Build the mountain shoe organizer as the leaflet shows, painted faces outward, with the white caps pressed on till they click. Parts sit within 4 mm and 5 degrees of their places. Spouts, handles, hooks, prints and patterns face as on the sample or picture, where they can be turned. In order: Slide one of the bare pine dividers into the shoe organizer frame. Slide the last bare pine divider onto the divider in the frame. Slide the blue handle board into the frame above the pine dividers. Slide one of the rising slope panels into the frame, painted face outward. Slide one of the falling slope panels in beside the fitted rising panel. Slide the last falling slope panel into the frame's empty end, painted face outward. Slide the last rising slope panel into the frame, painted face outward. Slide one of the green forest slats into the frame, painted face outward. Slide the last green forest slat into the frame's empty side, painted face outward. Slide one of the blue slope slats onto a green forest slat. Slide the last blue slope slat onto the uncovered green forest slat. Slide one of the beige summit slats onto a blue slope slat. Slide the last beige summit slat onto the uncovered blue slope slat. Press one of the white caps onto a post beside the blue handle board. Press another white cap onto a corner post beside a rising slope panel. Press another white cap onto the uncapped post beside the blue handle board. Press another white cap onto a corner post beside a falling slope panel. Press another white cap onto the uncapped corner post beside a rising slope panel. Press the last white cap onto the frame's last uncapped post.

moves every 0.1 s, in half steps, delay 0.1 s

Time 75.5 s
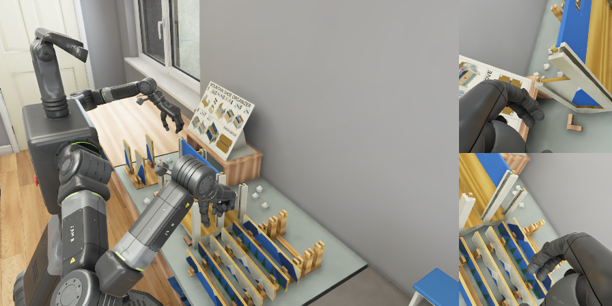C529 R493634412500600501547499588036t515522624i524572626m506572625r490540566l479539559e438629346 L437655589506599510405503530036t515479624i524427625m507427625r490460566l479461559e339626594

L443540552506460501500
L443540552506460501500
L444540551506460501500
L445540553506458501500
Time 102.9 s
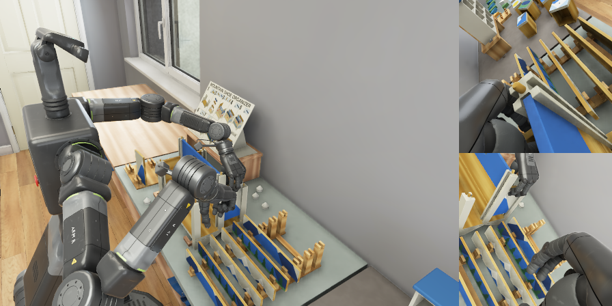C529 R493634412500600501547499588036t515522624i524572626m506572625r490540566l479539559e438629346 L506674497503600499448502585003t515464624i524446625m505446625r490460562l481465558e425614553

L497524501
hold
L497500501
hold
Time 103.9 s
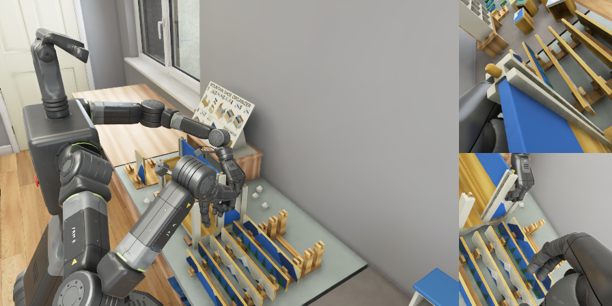C529 R493634412500600501547499588036t515522624i524572626m506572625r490540566l479539559e438630346 L507679497503600499448502585006t515466624i524444625m504445625r490460561l480465559e425620552

L497496501t500502500i500498500m500498500
L497486501t500506500i500492500m500492500r500500501l500499500
L497468501t500511500i500487500m501487500r500500502
L496438502t500511500i500487500m501486500l499497501
L495412504t500507500m501491500r500500502
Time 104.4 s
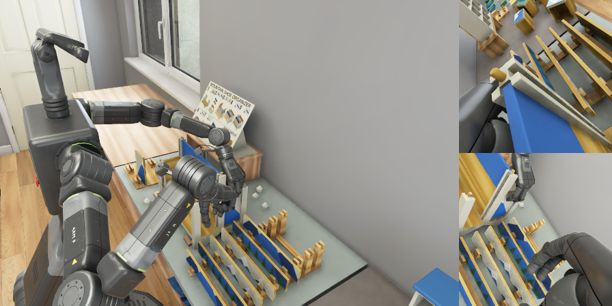C529 R493634412500600501547499588036t515522624i524572626m506572625r490540566l479539559e438630346 L506676497503600499448502585020t515472624i524437625m505437625r490460562l480464559e425619552

L491392507500502500500i500496500m501496500r500500502l500498501e497440512
L483386513500506500500r500500502l500499500e495432516
L471386522501510498500r500500502l500499500
L456398534501516498500
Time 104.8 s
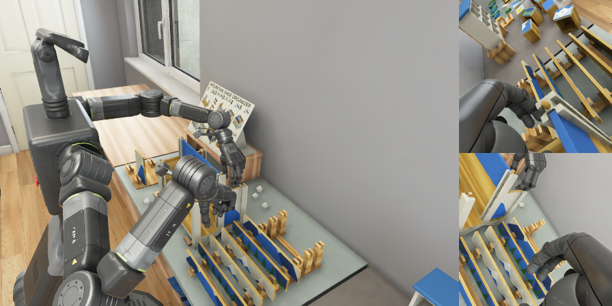C529 R493634412500600501547499588036t515522624i524572626m506572625r490540566l479539559e438630346 L505658498503600500449502586036t515479624i524428625m506428625r490460565l479462560e424609555

L436426553502524497500
L418460568502530497500
L405486578502534497500e437506579
L402498579502536497500e433510574
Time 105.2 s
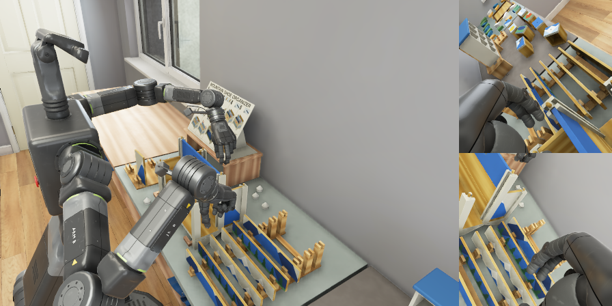C529 R493634412500600501547499588036t515522624i524572626m506572625r490540566l479539559e438630346 L494643507506600500462502592036t515479624i524428625m506428625r490460566l479461559e417602566

L402500579502538497500e432512567
L401504576502538497500e428516562
L404502576500536496500e427514557
L403506577500536496500
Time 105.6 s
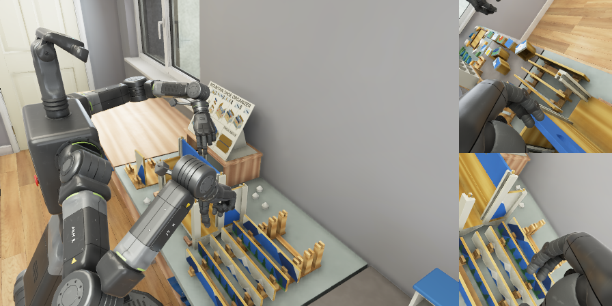C529 R493634412500600501547499588036t515522624i524572626m506572625r490540566l479539559e438629346 L476642522509600500485501599036t515479624i524428625m506428625r490460566l479461559e403604580

L404512580500536496500
L402516579499538497500
L405524578499536497500e420516536
L406526577499536497500
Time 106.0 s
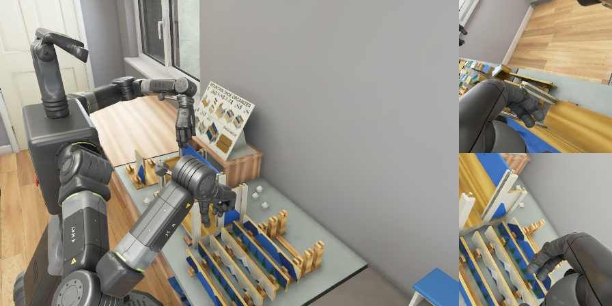C529 R493634412500600501547499588036t515522624i524572626m506572625r490540566l479539559e438630346 L458644537513599498509501600036t515479624i524428625m506428625r490460566l479461559e387609590

L408538576500534496500
L410546572499534497500
L413556572499532497500
L416558571499532497500e426518512
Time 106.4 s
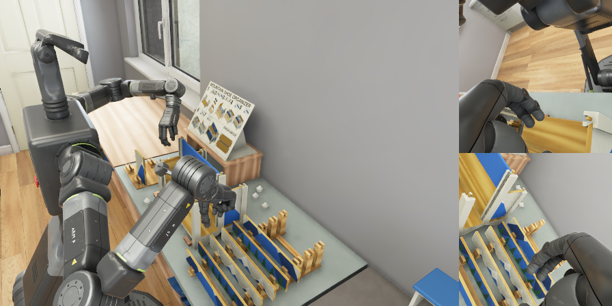C529 R493634412500600501547499588036t515522624i524572626m506572625r490540566l479539559e438630346 L440651551515599495532500595036t515479624i524428625m506428625r490460566l479461559e371612595

L417556569498532496500e428510508
L417556569498532496500
L415558568498532496500
L416558571499532497500
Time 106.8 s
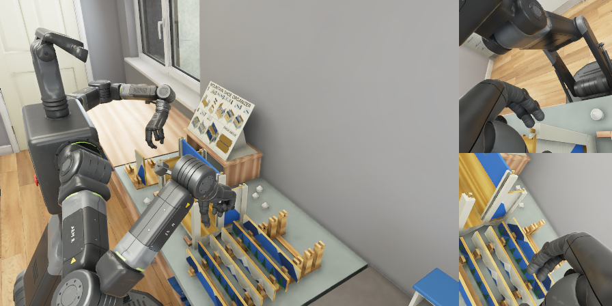C529 R493634412500600501547499588036t515522624i524572626m506572625r490540566l479539559e438630346 L424662564516598490551500586036t515479624i524428625m506428625r490460566l479461559e357615597

L417556569498532496500
L420556569498532496500
L424552564498530496500
L433546558498526499500
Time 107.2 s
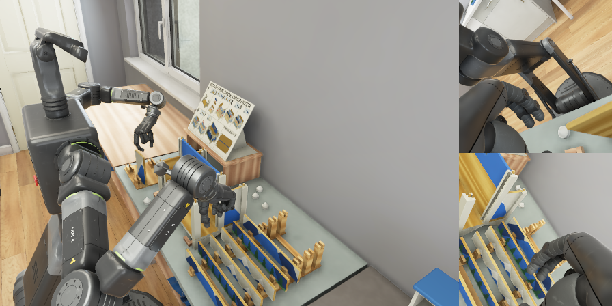C529 R493634412500600501547499588036t515522624i524572626m506572625r490540566l479539559e438630346 L408673577517597485568500573036t515479624i524428625m506428625r490460566l479461559e345618596

L448534544498520499500
L468522527500512500500
L485510514500506500500
hold
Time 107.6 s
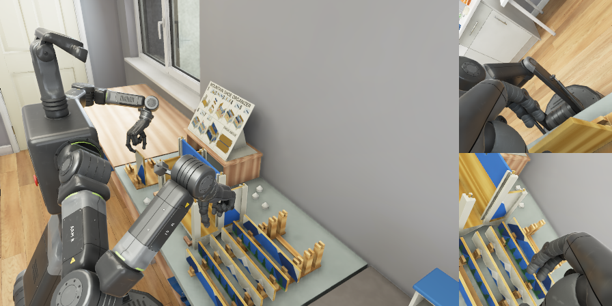C529 R493634412500600501547499588036t515522624i524572626m506572625r490540566l479539559e438630346 L397680586515597481578500563036t515479624i524428625m506428625r490460566l479461559e339619595

hold
hold
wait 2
L504500500
hold
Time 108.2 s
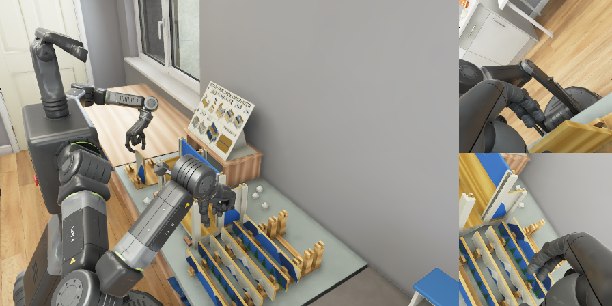C529 R493634412500600501547499588036t515522624i524572626m506572625r490540566l479539559e438630346 L396681586515597481578500562036t515479624i524428625m506428625r490460566l479461559e338619595

hold
hold
L499506502t500498500i500502500m500503500
L496512502500502500500t500495500i500504500m500505500
L495520504i500504500m500505500e500498500
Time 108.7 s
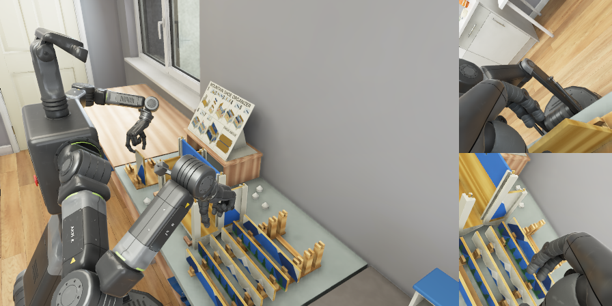C529 R493634412500600501547499588036t515522624i524572626m506572625r490540566l479539559e438630346 L397681586515597481578500562035t515479624i524428625m506428625r490460566l479461559e339619595

L497524505t500496500i500504500m500505500
L500526504t500497500i500504500m500505500
L500524500t500497500i500504500m500505500
L500518500t500496500i500504500m500505500
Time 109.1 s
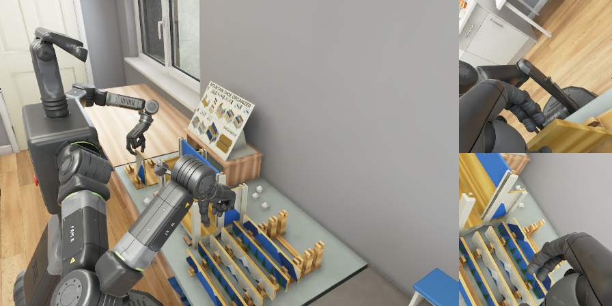C529 R493634412500600501547499588036t515522624i524572626m506572625r490540566l479539559e438629346 L396685587515597481579500561024t515474624i524433625m506435625r490460566l479461559e339619595

L500512500t500496500i500505500m500505500
Lt500496500i500505500m500505500
Lt500496500i500505500m500504500
Lt500496500i500505500
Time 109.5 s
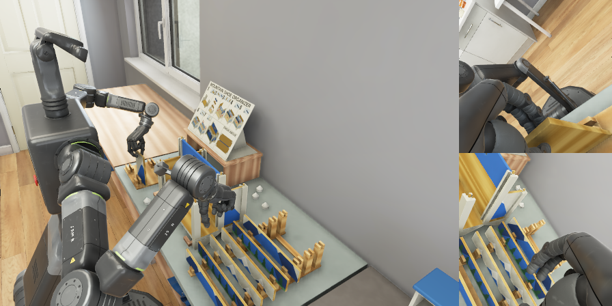C529 R493634412500600501547499588036t515522624i524572626m506572625r490540566l479539559e438629346 L396688587515597481579500561014t515469624i524439625m506441625r490460566l479461559e340620595

Lt500496500
Lt500496500
Lt501493498i499503499m500504498
Lt502480492i497510496m499511495r500500497l500500498
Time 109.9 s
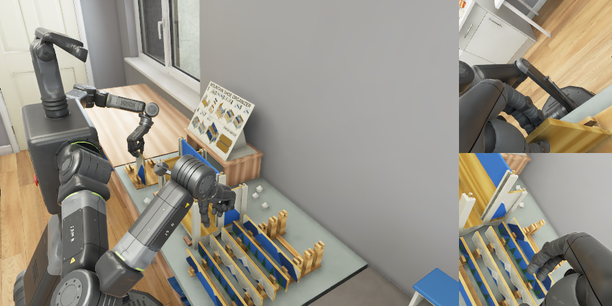C529 R493634412500600501547499588036t515522624i524572626m506572625r490540566l479539559e438629346 L396688587515597481579500561007t515465624i524443626m506443626r490460566l479461559e340620595

Lt504470486i496516493m499516491
Lt503475489i497514494m499513493r500500497l501500497
Lt502477490r500500497
Lt502479491m498512494r500500497l501499497
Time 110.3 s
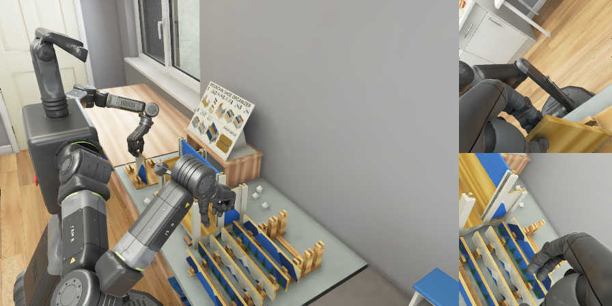C529 R493634412500600501547499588036t515522624i524572626m506572625r490540566l479539559e438629346 L396688587515597481579500561003t516463623i523444625m507445625r490460563l479461557e340620595

Li498513495l502503501
hold
hold
hold
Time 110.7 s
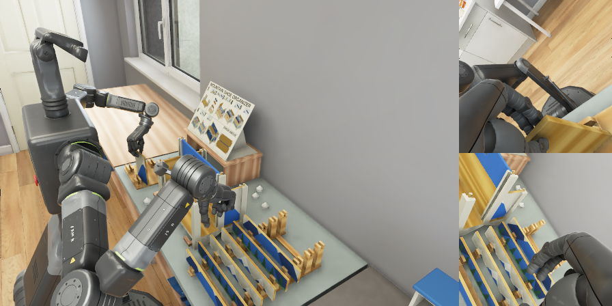C529 R493634412500600501547499588036t515522624i524572626m506572625r490540566l479539559e438629346 L396688587515597481579500561003t515463624i523444625m505445625r490460561l480463557e340620595

hold
Lt502478491
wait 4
L502486501
L502470501
L502442501
L502420497500498500500
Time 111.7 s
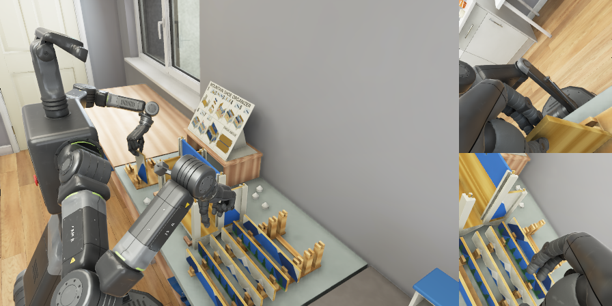C529 R493634412500600501547499588036t515522624i524572626m506572625r490540566l479539559e438629346 L396686587515597481579500561003t515463624i523444625m505445625r490460561l480464557e339619595

L515402483500492500500
L527396467500486500500
L538396455500482500500e511474504
L544400449500480500500
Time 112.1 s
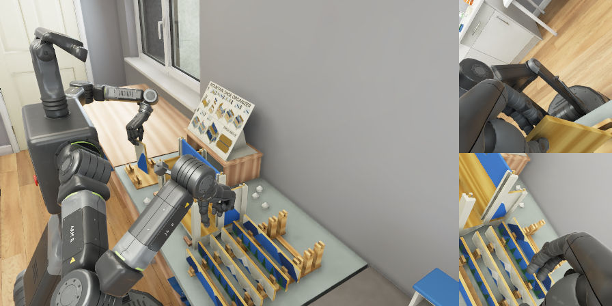C529 R493634412500600501547499588036t515522624i524572626m506572625r490540566l479539559e438629346 L398669584516597482576499565003t515463624i523444625m505445625r490460561l480464557e338616596

L548400447500478500500
L546402446499478502500
L545402448497478501500
L543404447498478499500
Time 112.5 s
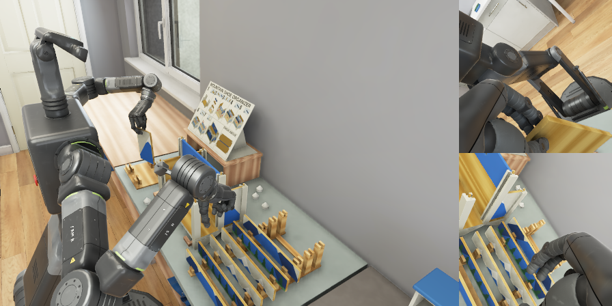C529 R493634412500600501547499588036t515522624i524572626m506572625r490540566l479539559e438629346 L407649574518597485566499575003t515463624i523444625m505445625r490460561l480464557e343611597

Re502500501 L546404446498478499500e540466503
L549408441500476500500
L556426433500472500500
L565444422498468499500
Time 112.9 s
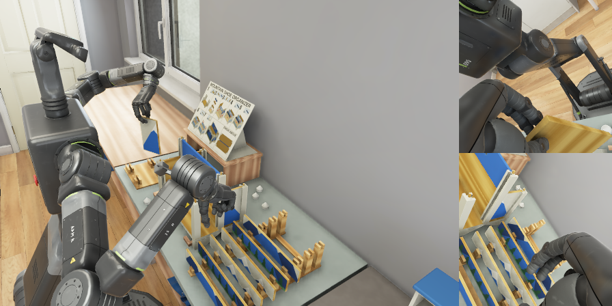C529 R493634412500600500547499588036t515522624i524572626m506572625r490540566l479539559e438630346 L416631563520597488554499584003t515463624i523444625m505445625r490460561l480464557e351605597

L572460415498464499500
L575468412498464499500e563474491
L576474410500464500500e563468488
L575474412498464499500
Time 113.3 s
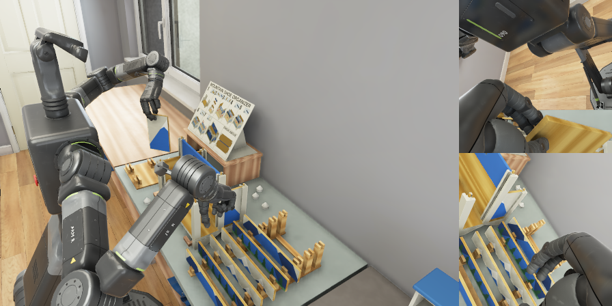C529 R493634412500600501547499588036t515522624i524572626m506572625r490540566l479539559e438630346 L429622547522597492534500594003t515463624i523444625m505445625r490460561l480464557e363601596

L574474411499462497500
L574474411499462497500
L575474412501462498500e569458469
L575472412498462499500e572452461
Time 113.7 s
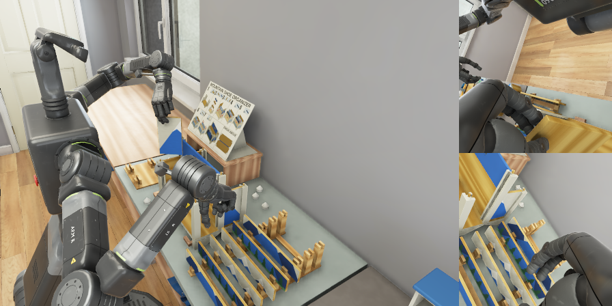C529 R493634412500600501547499588036t515522624i524572626m506572625r490540566l479539559e438630346 L444617529524597498510499599003t515463624i523444625m505445625r490460561l480464557e377594592

L575472412499462497500e569446455
L575472412499462497500e571446447
L577474413501462498500e569442439
L577474413499462497500e566442432
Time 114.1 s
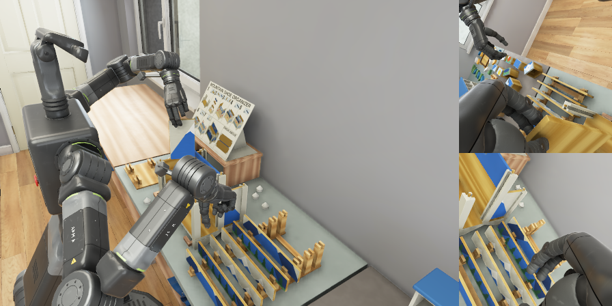C529 R493634412500600501547499588036t515522624i524572626m506572625r490540566l479539559e438630346 L459612512523597504485499599003t515463624i523444625m505445625r490460561l480464557e391584584

L575480412499464497500e564444424
L575484412499464497500e562446416
L571492419501466498500
L565500429501468498500
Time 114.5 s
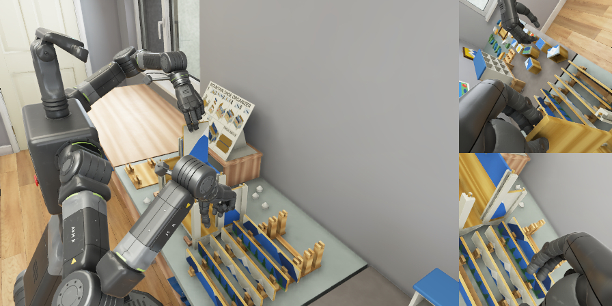C529 R493634412500600501547499588036t515522624i524572626m506572625r490540566l479539559e438629346 L473608495521597509462500592003t515463624i523444625m505445625r490460561l480464557e404573569

L548508450501476498500
L530512469499484497500
L512508491
hold
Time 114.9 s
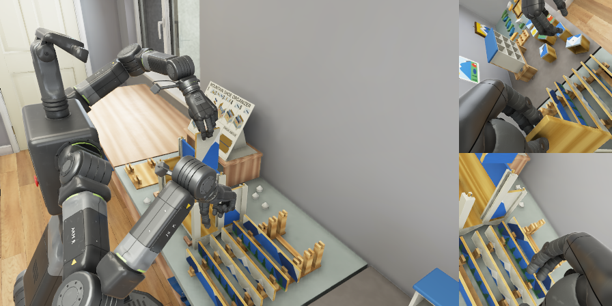C529 R493634411500600501547499588036t515522624i524572626m506572625r490540566l479539559e438629346 L483609483519597513447499585003t515463624i523444625m505445625r490460561l480464557e412569557

hold
hold
hold
hold
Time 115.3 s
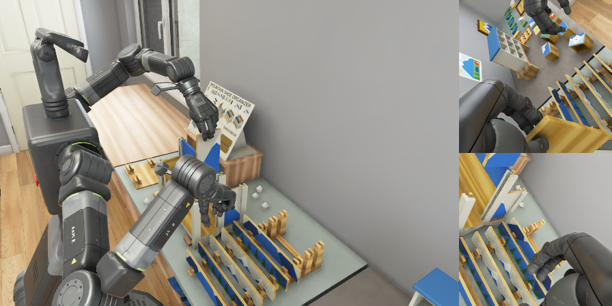C529 R493634412500600501547499588036t515522624i524572626m506572625r490540566l479539559e438629346 L484609483520597513446500584003t515463624i523444625m505445625r490460561l480464557e412569557

hold
hold
hold
L495500504498504499500
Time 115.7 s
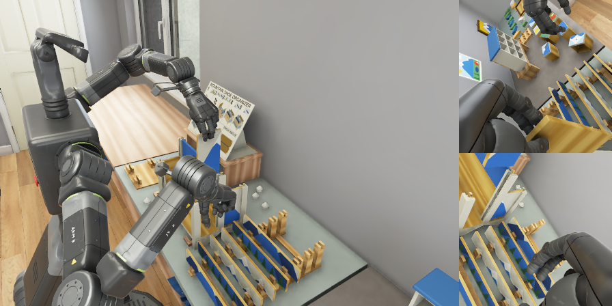C529 R493634412500600501547499588036t515522624i524572626m506572625r490540566l479539559e438629346 L484610483520597513446500584003t515463624i523444625m505445625r490460561l480464557e412569557

L493502503498508499500
L493504503497512498500
L495506501495514497500
L495514501497510498500
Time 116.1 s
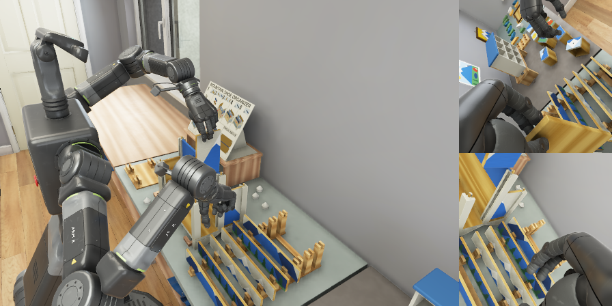C529 R493634412500600501547499588036t515522624i524572626m506572625r490540566l479539559e438629346 L483610483522597510451502587003t515463624i523444625m505445625r490460561l480464557e412571558

L496524502498506499500e503514507
L497526501e503508502
L499528502e503508502
L499538502e505514503
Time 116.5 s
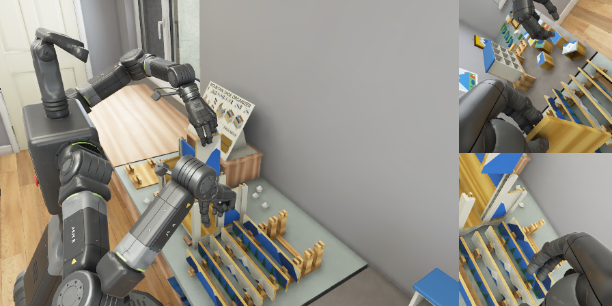C529 R493634412500600501547499588036t515522624i524572626m506572625r490540566l479539559e438629346 L483615483523597508455503589003t515463624i523444625m505445625r490460561l480464557e412574560

L500556504e506522506
L500574504e510530506
L500580504e510532506
L501572503e512530503
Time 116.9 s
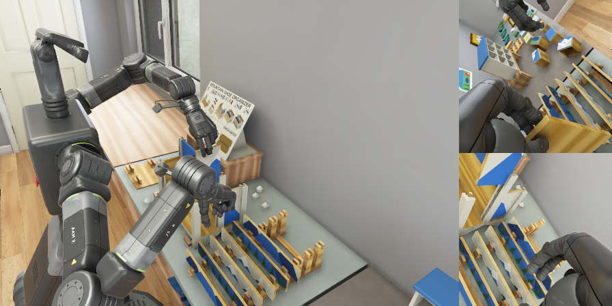C529 R493634412500600501547499588036t515522624i524572626m506572625r490540566l479539559e438630346 L483626483523597508454503589003t515463624i523444625m505445625r490460561l480464557e413578562

L501554503e509522501
L499540502e507516500
L497540501e507516500
L497556501e510522499
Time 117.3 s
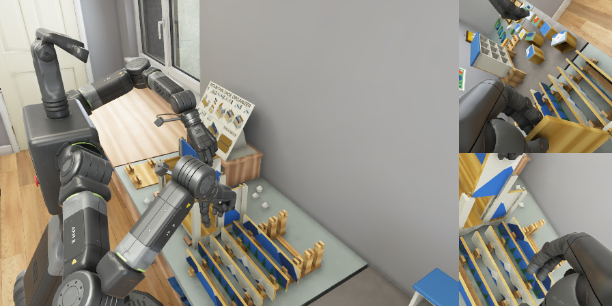C529 R493634412500600501547499588036t515522624i524572626m506572625r490540566l479539559e438630346 L483637483523597508454503589003t515463624i523444625m505445625r490460561l480464557e415582562

L497576501e513532498
L498590503e513538498
L499596502e517546494
L499598502e516544493
